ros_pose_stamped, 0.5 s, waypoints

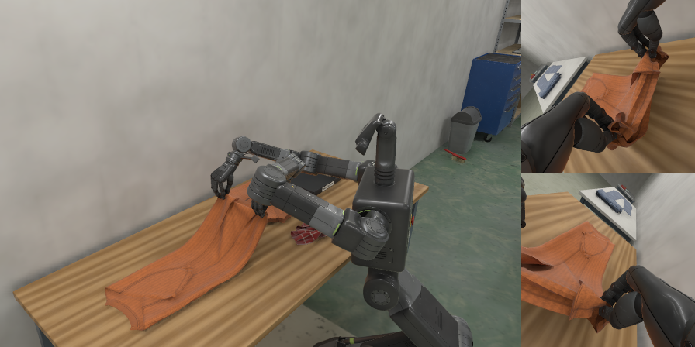R 639 -52 188, 3 7 -100, 37 92 7, 2, tips 14 33 124, 21 49 125, 4 50 127, -13 48 122, -28 49 109. L 454 4 189, 5 4 -100, -80 -60 -6, 0, tips 16 -37 124, 22 -51 126, 6 -49 126, -13 -47 122, -28 -49 109. Base. Camera -33 1255 992, 33 -84 -43, -93 -37 2
right_pose: {position: {x: 0.6394, y: -0.0521, z: 0.1875}, orientation: {x: 0.191, y: 0.981, z: 0.035, w: 0.008}}
right_gripper: {position: 0.0018}
right_thumb: {thumb_x: 0.0142, thumb_y: 0.0329, thumb_z: 0.1245}
right_index: {index_x: 0.0213, index_y: 0.0490, index_z: 0.1252}
right_middle: {middle_x: 0.0037, middle_y: 0.0503, middle_z: 0.1268}
right_ring: {ring_x: -0.0127, ring_y: 0.0475, ring_z: 0.1219}
right_little: {little_x: -0.0279, little_y: 0.0493, little_z: 0.1095}
left_pose: {position: {x: 0.4537, y: 0.0041, z: 0.1888}, orientation: {x: -0.893, y: 0.448, z: -0.014, w: 0.029}}
left_gripper: {position: 0.0000}
left_thumb: {thumb_x: 0.0156, thumb_y: -0.0374, thumb_z: 0.1243}
left_index: {index_x: 0.0218, index_y: -0.0510, index_z: 0.1259}
left_middle: {middle_x: 0.0064, middle_y: -0.0495, middle_z: 0.1264}
left_ring: {ring_x: -0.0128, ring_y: -0.0470, ring_z: 0.1215}
left_little: {little_x: -0.0278, little_y: -0.0487, little_z: 0.1093}
base: {forward: 0.0000, left: 0.0000, turn_left: 0.000}

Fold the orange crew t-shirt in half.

right_pose: {position: {x: 0.6388, y: -0.0534, z: 0.1873}, orientation: {x: 0.191, y: 0.981, z: 0.035, w: 0.009}}
right_gripper: {position: 0.0000}
right_thumb: {thumb_x: 0.0204, thumb_y: 0.0738, thumb_z: 0.1039}
right_index: {index_x: 0.0183, index_y: 0.0266, index_z: 0.1138}
right_middle: {middle_x: 0.0054, middle_y: 0.0365, middle_z: 0.1186}
right_ring: {ring_x: -0.0126, ring_y: 0.0477, ring_z: 0.1217}
right_little: {little_x: -0.0275, little_y: 0.0499, little_z: 0.1094}
left_pose: {position: {x: 0.4534, y: 0.0029, z: 0.1887}, orientation: {x: -0.893, y: 0.448, z: -0.013, w: 0.030}}
left_thumb: {thumb_x: 0.0205, thumb_y: -0.0766, thumb_z: 0.1033}
left_index: {index_x: 0.0184, index_y: -0.0272, index_z: 0.1142}
left_middle: {middle_x: 0.0048, middle_y: -0.0368, middle_z: 0.1192}
left_ring: {ring_x: -0.0127, ring_y: -0.0469, ring_z: 0.1211}
left_little: {little_x: -0.0277, little_y: -0.0487, little_z: 0.1093}
base: {forward: 0.0112, left: 0.0293, turn_left: 0.000}
